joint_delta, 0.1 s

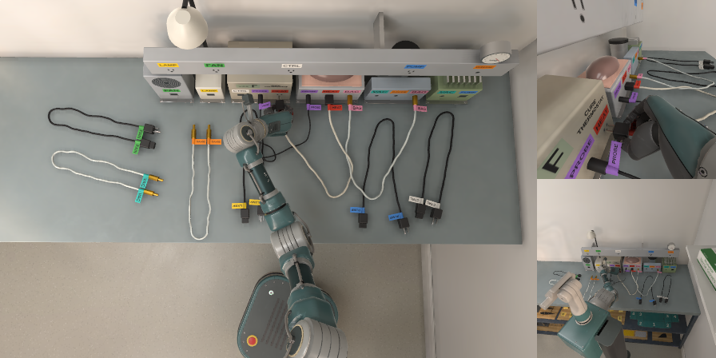R joints 18 29 35 69 -40 -90 128, 352 -718 893, 20 -60 -77, -94 -33 2, 10, tips 14 30 123, 15 64 125, 6 45 62, -10 43 56, -22 42 51. Torso joints 760. Base. Camera 241 -341 2125, 5 -13 -99, -93 -38 0

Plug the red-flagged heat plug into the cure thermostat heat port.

R508504499486498502504490t505532486i507467484m500500500r500500500l500500500 B500500500
